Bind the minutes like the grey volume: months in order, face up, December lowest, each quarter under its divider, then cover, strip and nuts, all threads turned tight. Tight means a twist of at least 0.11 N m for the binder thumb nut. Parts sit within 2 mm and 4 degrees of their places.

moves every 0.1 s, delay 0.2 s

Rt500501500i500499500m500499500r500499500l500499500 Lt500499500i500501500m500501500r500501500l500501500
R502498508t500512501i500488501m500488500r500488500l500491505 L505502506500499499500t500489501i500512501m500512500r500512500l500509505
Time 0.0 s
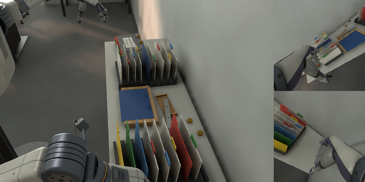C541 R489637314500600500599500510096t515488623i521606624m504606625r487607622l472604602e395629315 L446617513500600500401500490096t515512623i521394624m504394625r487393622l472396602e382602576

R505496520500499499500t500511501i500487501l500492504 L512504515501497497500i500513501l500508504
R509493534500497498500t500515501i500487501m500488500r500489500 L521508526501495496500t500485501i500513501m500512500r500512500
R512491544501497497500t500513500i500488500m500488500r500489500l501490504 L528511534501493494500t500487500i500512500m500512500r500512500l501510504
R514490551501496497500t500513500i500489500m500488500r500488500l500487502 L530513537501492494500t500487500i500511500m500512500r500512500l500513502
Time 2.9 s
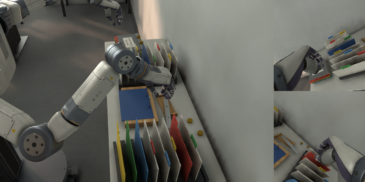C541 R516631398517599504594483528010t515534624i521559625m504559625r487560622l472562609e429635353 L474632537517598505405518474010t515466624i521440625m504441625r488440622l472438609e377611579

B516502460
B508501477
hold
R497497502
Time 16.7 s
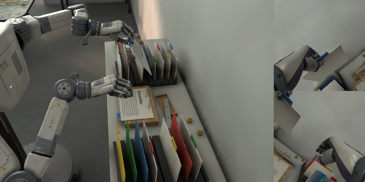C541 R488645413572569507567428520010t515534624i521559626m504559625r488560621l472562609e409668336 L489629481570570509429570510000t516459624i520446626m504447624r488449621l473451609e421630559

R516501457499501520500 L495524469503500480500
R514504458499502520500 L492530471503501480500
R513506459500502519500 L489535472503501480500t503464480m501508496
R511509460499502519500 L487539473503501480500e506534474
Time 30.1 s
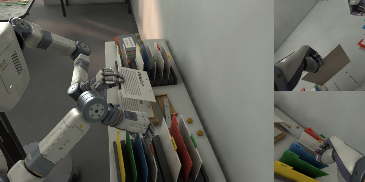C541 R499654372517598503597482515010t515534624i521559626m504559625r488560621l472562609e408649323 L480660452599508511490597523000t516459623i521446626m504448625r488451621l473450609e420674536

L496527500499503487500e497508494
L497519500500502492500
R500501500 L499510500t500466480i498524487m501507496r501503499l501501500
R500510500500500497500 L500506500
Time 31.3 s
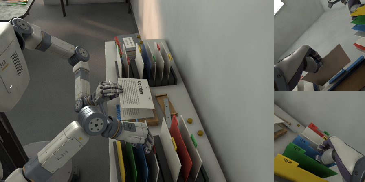C541 R499666372522597504596478515006t515537625i521557626m504557625r488559621l472559609e402655321 L478676452599491507508597522000t516459623i521446625m505448625r488450622l473450609e416679532

Rt501508497i500495498m500498499r500492500l500494500 Lt499466481m500507497l501501499
R500500500t503523490i499488494m501495497 L500500500
Rt505536480i498481490m501492495r501495498
Rt506538478i498480490m501491495r501493497
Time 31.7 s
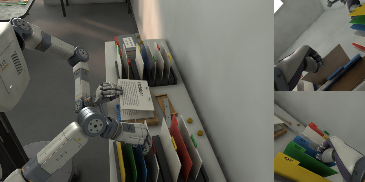C541 R498667372522597504596478515000t515539625i521553626m504554625r487553622l472553609e402655321 L478677452599492507507597521000t516459623i521446625m504448625r488450622l473450609e416680532

Rt505538478i498479490m500490495r501492496l500498500 L500503500500500501500
Rr501493496 L500508500499500502500
Ri498479489r501492496l501497499 L500513500499500504500t499482492i499513494m500504498r500502499l501500500
Rm501491495 L500514500499500504500t501500500i500501500m500501500r500501500l500499500
L500511500500500503500t500502500i500498500m500498500r500498500l500498500
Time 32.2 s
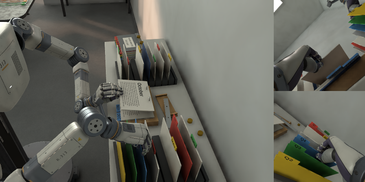C541 R498667372522597503596478516000t515541624i521552625m504553625r487553622l472551610e402655321 L478679452600493507505598521000t516459623i521446625m504448625r488450622l473450608e415681532

L500506500t500503500i501496500m500495500r500495500l499496500
Lt499505500i500494500m500491500r501492500l499491500
Lt499505500i500494500m500493500r500492500
L496501500t498505500i500497500r500493500l499492501
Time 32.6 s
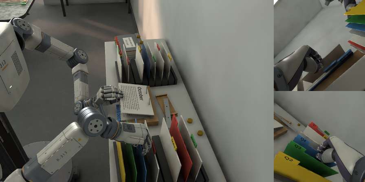C541 R498667372522598504596478516000t515541624i521552625m504553625r487553622l472551609e402655321 L478683452600497507501598521003t516463624i520444626m504446625r488449621l473448608e414682531

L489504499t499504500r499495500l500495501e499502499
R500495500 L478504497t499502500l500496501e496504500
R500486500 L467502495e491507501
R499473502500500499500 L466490496499499503500t499499500e490505504
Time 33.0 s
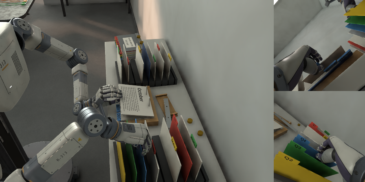C541 R498667372522598504596478516000t515541624i521552625m504553625r487553622l472551609e402655321 L476684452600497507501598521016t515469624i521439626m504439625r488440621l472439609e414682531

R497461505 L475473499498498509500t499498500e494499508
R494454511500498498500 L492458504496498513500t501495499i500503499r500502500l500501500e501492511
R490453521499495496500 L509453509496498515500t502485496i500508498m500503499e508486512
R486454529499493494500 L521451515496498516500t501496499i500502499m500501500e512481514
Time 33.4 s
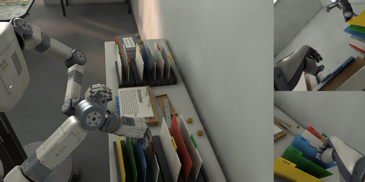C541 R498657373523597504596477516000t515541624i521553625m504553625r487552622l472550609e404651321 L464680451600503508496598519016t514470624i521439625m504439625r488438622l472437609e411684533

R484455532499493494500 L527453520496498516500t501487496i500506498m500504499e513478514
R484457534499493493500 L528457525495497516500t500502501i500499500m500500501e512475516
R485460537499493491500 L527463530495497517500t501492497i500505499m500502499e510472519
R487470541500494488500 L527470535495497518500t499509503i500495502m500498501
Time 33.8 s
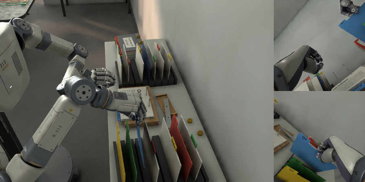C541 R493639383529596504593471524000t516542624i521554626m504552624r487550621l473549608e411646324 L471662456596525510473595514003t516460622i521444624m504441625r488440622l472438609e415677538

R492485546501496485500t504536479i498477488m501493496 L526475539495498518500t499507503i500496502
R497498548502498482500 L526479542495498519500t499508503
R500507547503500480500 L525483544495498519500e494467529
R500512544504500480500 L525487545495497519500e493467527
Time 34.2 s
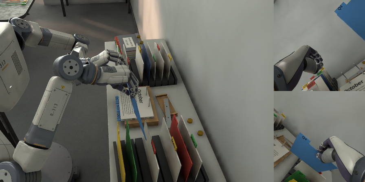C541 R489626399543590506585457532000t516542624i521554626m504552624r487550621l473549608e417643330 L482650469587548512451587507006t515463623i521442625m504441625r488440622l472438609e418666547

R500514543504500480500 L525490544495497518500e491469524
R500516542503501480500 L526493543495497519500
R498518542503501479500e499536527 L526495542495497519500
R495522540503501479500e493539527 L527498541495498519500
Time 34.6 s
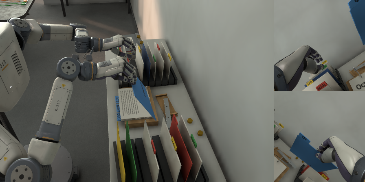C541 R491630420569572510567432529000t516542624i521553626m504552624r487550621l473549608e420657342 L493645489568572511428569499010t515466624i521441626m504440625r488440622l472438609e414650560

R492526538503501480500e487543528 L528501539495498518500
R489531535504501480500e480546528 L528503538495497518500
R485536532504501480500e474546525 L528507537496497518500
R482540529503501480500e469543522 L529508536495497518500
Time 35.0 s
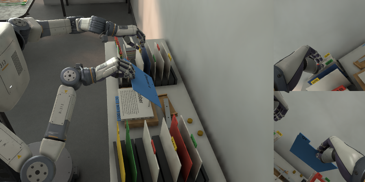C541 R490637434584553510549417526000t516542624i521553626m504552624r487550621l473549608e418669350 L503644503550586508414550493010t515466624i521441626m504440625r488440622l472438609e414645563

R479541527502501481500e468538521 L529511536495498518500
R480538523502501484500e473529518 L523514530496498515500
R485528517502501487500t503536479i498476488m500494497e483518513 L514518518498499509500
R491517511501500492500 L506516508
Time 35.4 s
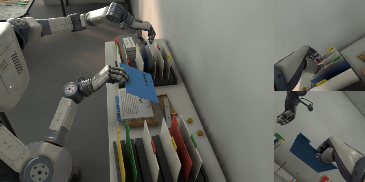C541 R484652447595529511526406522000t516542624i521553626m504552624r487550621l473549608e407687360 L514648517525597504404526488010t515466624i521441626m504440625r488440622l472438609e418640560

R496507505500500496500 L502509502500499501500
hold
R500499499
hold
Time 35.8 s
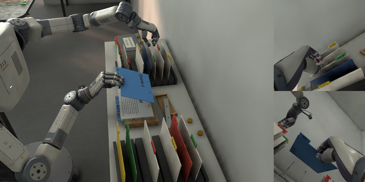C541 R480660452598517511514403521000t516542624i521554626m503552624r487550621l473549608e402692364 L517654522517599502402517486010t515466624i521441626m504440625r488440622l472438609e419641559

hold
hold
R499511498502499495500
R497523497504498489500
R496531497504497487500
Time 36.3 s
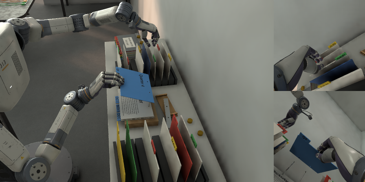C541 R480660452598517511514403521000t515542624i521554626m503552624r487550621l473549608e402692364 L517654522517599502403517486010t515466624i521441626m504440625r488440622l472438609e419641559

R496528498504497488500
R497518499502498493500
R499510500501499497500 L499501501
R500506500 L500510500
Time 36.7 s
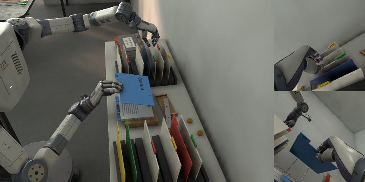C541 R478669451599501514498401517000t516542624i521554626m503552624r487550621l473549608e400693362 L517654522517599502403517486010t515466624i521441626m504440625r488440622l472438609e419641559

R500506501 L500520500
R500507501 L500525500
R500508501 L500524500
R500508499 L500520500
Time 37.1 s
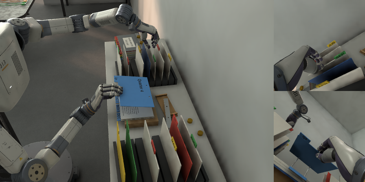C541 R478673451599498515496401516000t515542624i521554626m503552624r487550621l473549608e400693363 L517659522517599502403517486010t515466624i521441626m504440625r488440622l472438609e418644559

R500507498500500501500t502535480i498475487m501494498r502495497 L500516500t500495500i500506500m500505500r500505500l500506500
R501507499 L502509501
R500507500 L504504501t500495500i500507500m500505500r500505500l501506500
R500505501500500501500r500497498 Lt500495500i500505499m500505500r500505500l501505500
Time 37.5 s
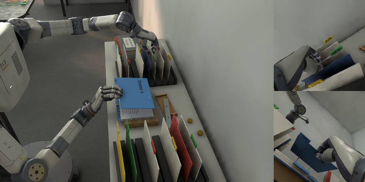C541 R478675451599498515496401516000t516542624i521554626m504552624r487550621l473549608e399693363 L517666522517599502403517486009t515465624i521442626m504441625r488441622l472439610e417646560

L502500500t501493498i500505498m500502499r500507500l500506500
Lt503477490i499512494m500505497r500503499
Lt505464480i499518491m500508495r501506497
Lt506461477i498520490m501509495r501508496
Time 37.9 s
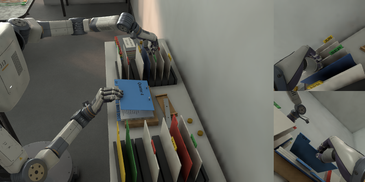C541 R478678451599500515497401516000t516542624i521554626m504552625r488550620l473549608e399694363 L518667522517599502403517486001t515463625i521447626m504446626r487447623l472447610e417646559

R500502500499500501500 Li499522490m501510495r501507497l501502499
R500508500499500502500 Lt506463479
R500512500500500503500t500519492i499487495m500497499r501498499 Li498522489r502508497l501503499
R500514500500500504500t500499500i500499500m500499500r500500501
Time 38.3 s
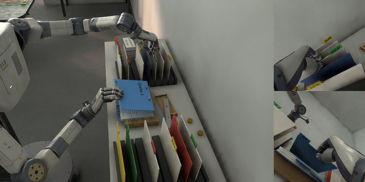C541 R478678451599500515498401516000t515542624i521554626m504552625r488550620l473549608e399694363 L518667522517599503402517486000t515460624i521447625m504447625r487446622l472449610e417646559

R500511500t500498500i500502500m500502500r500502500l500502500
Rt500496500i500504500m500504500r499505500l499505500
Rt500494500i500508499m500509500r500508500l499510500
R500500500t499493500m500507500r500508501
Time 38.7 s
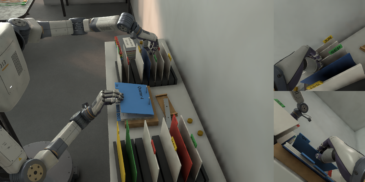C541 R478683451599505515502401516000t516539624i521555626m504553625r488551621l473549608e398695363 L518667522517599502402517486000t515460624i521448626m504447625r487447622l472449610e417646559

R496501499i500504500r500506501l499508501
R489504498t499498500l500506501
R478504497i500499500
R467502496t500501500
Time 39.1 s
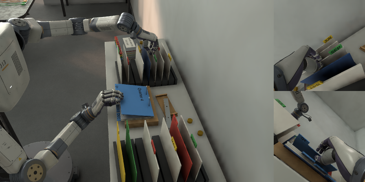C541 R478683451599505515502401516014t515532624i521562625m504560625r488560621l472559609e397695363 L518667522517599502402517486000t515460624i521448626m504447625r487447622l472449610e417646559

R467490495500500504500e484503486 L500495500
R478472494499501510500e487501486 L500486500
R497457493499501513500t500504499i499498499r500499500l500499500e496498491 L500472498500500499500
R515451492499501514500t501511497i499495498m500498499e508495497 L498459495501501497500
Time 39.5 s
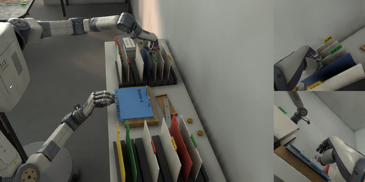C541 R467683450599507515504401517014t515532624i521561625m504561625r487561622l472563609e391697359 L518666522517599502402517486000t515460624i521448626m504447625r487447622l472449610e417646559

R528451489499501515500t500505499i500498500m500499500e520490501 L496451487502503494500m500508496r501508496
R535454486498501515500t501510497i500495499m500497499e529484501 L493449478504505491500
R537460481498501516500t502515494i500492497m500496498e533477496 L491451470505507488500
R539465475498501517500t500495502i500502501m500501501e535471490 L490452466505508486500
